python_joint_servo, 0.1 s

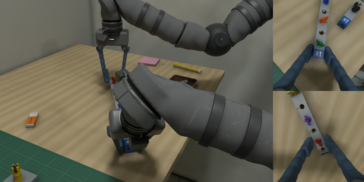R joints 47 -6 19 70 99 150 24, 635 -296 845, 0 0 -100, 98 -21 0, 29. L joints 45 12 -35 68 95 -101 -29, 624 24 820, 2 -58 -81, -100 -3 0, 24. Camera 686 507 1207, -14 -88 -46, -99 15 1
right.servo_j([0.824, -0.101, 0.329, 1.218, 1.734, 2.614, 0.415])
right.gripper.move(0.029)
left.servo_j([0.792, 0.218, -0.612, 1.188, 1.662, -1.760, -0.501])
left.gripper.move(0.024)

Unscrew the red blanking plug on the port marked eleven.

right.servo_j([0.836, -0.139, 0.393, 1.221, 1.690, 2.574, 1.057])
left.servo_j([0.791, 0.219, -0.611, 1.189, 1.662, -1.759, -0.500])
left.gripper.move(0.000)
